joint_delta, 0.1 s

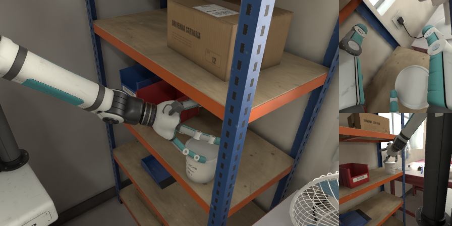R joints -73 9 121 46 -29 145, 334 600 499, 59 74 -31, -20 -23 -95, 153, tips 0 -87 147, 81 -26 149, 52 66 149, -52 63 150, -79 -26 149. Torso joints 405. Camera 685 142 947, -60 55 -57, 67 74 1

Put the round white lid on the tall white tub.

R497506504496492501503t500500500i500500499m498502500r501506498l500500500
